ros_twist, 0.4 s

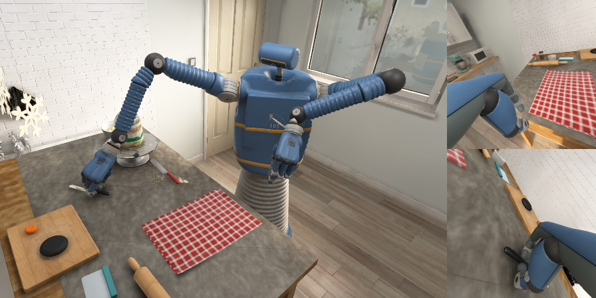R 549 -930 7, -2 -35 -94, 97 -24 6, 2, tips 29 54 175, 33 94 178, 11 70 103, -18 67 91. L 556 -50 193, 5 -26 -96, -100 5 -6, 10, tips 26 -50 198, 29 -100 200, 11 -70 120, -18 -65 107. Camera 1649 -243 960, -86 -3 -50, -6 100 5

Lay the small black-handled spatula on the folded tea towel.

right_twist: {linear: {x: 0.012, y: 0.014, z: 0.083}, angular: {x: 0.00, y: 0.00, z: 0.00}}
right_gripper: {position: 0.000}
right_thumb: {thumb_x: 0.000, thumb_y: -0.005, thumb_z: 0.002}
right_index: {index_x: -0.002, index_y: 0.009, index_z: 0.003}
right_middle: {middle_x: 0.000, middle_y: 0.000, middle_z: 0.000}
right_ring: {ring_x: 0.000, ring_y: 0.002, ring_z: -0.001}
left_twist: {linear: {x: -0.001, y: 0.001, z: 0.001}, angular: {x: 0.00, y: 0.00, z: 0.00}}
left_gripper: {position: 0.010}
left_thumb: {thumb_x: 0.000, thumb_y: 0.000, thumb_z: 0.000}
left_index: {index_x: 0.000, index_y: 0.000, index_z: 0.000}
left_middle: {middle_x: 0.000, middle_y: 0.000, middle_z: 0.000}
left_ring: {ring_x: 0.000, ring_y: 0.000, ring_z: 0.000}
